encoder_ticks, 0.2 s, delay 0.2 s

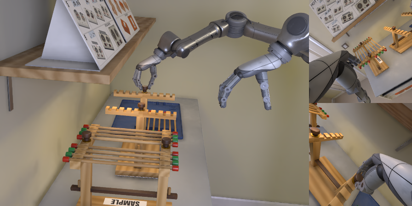R joints 95 49 -103 77 86 -37 39, 838 -200 309, 0 0 -100, 96 29 -1, 20, tips 16 33 134, 25 71 136, 6 69 134, -11 66 131. L joints 22 86 8 130 79 -89 46, 519 430 461, 0 0 -100, -100 0 0, 104, tips 9 10 133, 25 -112 135, 6 -113 135, -11 -113 131. Torso joints 892. Base. Camera 734 1394 755, 3 -95 -31, -100 -6 6
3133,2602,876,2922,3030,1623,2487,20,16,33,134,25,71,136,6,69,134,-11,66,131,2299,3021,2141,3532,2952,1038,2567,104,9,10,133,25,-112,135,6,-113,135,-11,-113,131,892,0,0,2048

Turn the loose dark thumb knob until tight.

3159,2519,842,2915,2854,1340,3107,5,17,55,126,23,53,131,6,63,132,-11,65,131,2301,3022,2140,3531,2954,1038,2567,104,9,10,133,25,-112,135,6,-113,135,-11,-113,131,891,0,0,2048
